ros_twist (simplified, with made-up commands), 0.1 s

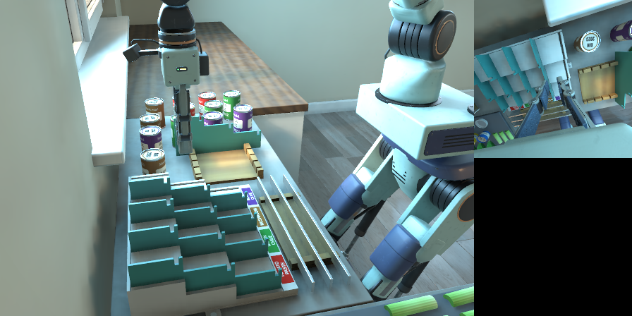R 573 87 955, 0 0 -100, -1 -100 0, 22. Base. Camera 635 792 1299, -20 -85 -48, -97 23 0

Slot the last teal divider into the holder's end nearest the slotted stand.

twist: {linear: {x: -0.099, y: -0.241, z: 0.017}, angular: {x: 0.00, y: 0.00, z: 0.00}}
gripper: {position: 0.022}
cmd_vel: {linear: {x: 0.000, y: 0.000}, angular: {z: 0.00}}
